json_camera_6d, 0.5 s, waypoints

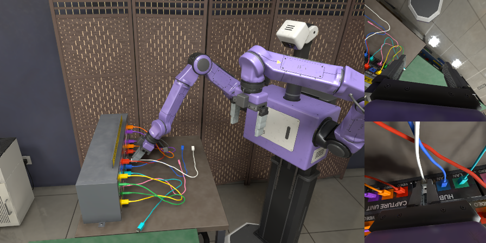R -226 176 1315, -62 73 30, 10 45 -89, 14. L 208 13 882, -2 89 46, 59 38 -71, 94. Camera 821, 1 -89 -46
{"right": {"position": [-0.226, 0.176, 1.315], "rotation": [0.779, 0.517, 0.356, 0.104, 0.453, -0.885], "gripper": 0.014}, "left": {"position": [0.208, 0.013, 0.882], "rotation": [0.806, -0.260, 0.532, 0.592, 0.377, -0.712], "gripper": 0.094}}

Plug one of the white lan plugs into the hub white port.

{"right": {"position": [-0.245, 0.178, 1.317], "rotation": [0.778, 0.517, 0.357, 0.105, 0.453, -0.885], "gripper": 0.000}, "left": {"position": [0.208, 0.013, 0.881], "rotation": [0.806, -0.260, 0.532, 0.592, 0.377, -0.712], "gripper": 0.094}}
